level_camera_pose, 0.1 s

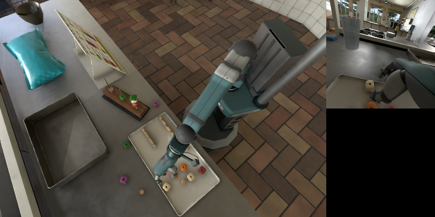R 7 739 33, 16 89 -43, -93 -1 -36, 27, tips 15 18 124, 15 76 125, 6 44 74. Camera 810, -1 90 44, 100 1 0
R502685258516589457407499464027t500500500i500500500m500500500

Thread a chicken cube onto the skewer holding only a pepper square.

R505687253517590459408500460027
